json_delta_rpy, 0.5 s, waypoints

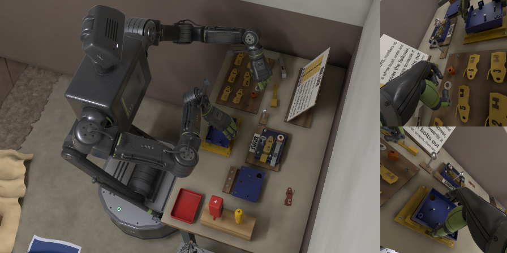R 375 121 44, 0 -4 -100, 100 -1 0, 91, tips 15 -6 125, 21 101 125, 4 101 125, -12 101 122, -28 95 106. L 454 371 33, 0 0 -100, -64 77 0, 17, tips 17 -24 106, 17 -70 108, 6 -43 74, -10 -40 66, -22 -39 60. Base. Camera 669 -725 1755, -22 42 -88, 94 33 -7

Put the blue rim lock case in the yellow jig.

{"right": {"position": {"x": 0.6, "y": 0.0, "z": -4.1}, "rotation": {"roll": -1.3, "pitch": -0.2, "yaw": 0.2}, "grip": 0.79, "thumb": {"thumb_x": 0.0, "thumb_y": 37.5, "thumb_z": 0.0}, "index": {"index_x": 0.0, "index_y": -20.5, "index_z": 2.0}, "middle": {"middle_x": 0.0, "middle_y": -10.5, "middle_z": 0.0}, "ring": {"ring_x": 0.1, "ring_y": -4.5, "ring_z": 0.8}}, "left": {"position": {"x": -0.1, "y": 0.2, "z": -0.1}, "thumb": {"thumb_x": 0.0, "thumb_y": 0.3, "thumb_z": -0.2}, "index": {"index_x": 0.0, "index_y": -0.1, "index_z": 0.1}, "middle": {"middle_x": 0.0, "middle_y": 0.5, "middle_z": -0.2}, "ring": {"ring_x": 0.0, "ring_y": 0.0, "ring_z": 0.1}, "little": {"little_x": 0.2, "little_y": 0.0, "little_z": 0.1}}, "base": {"forward": 0.2, "left": -0.1, "turn_left": 0.0}}
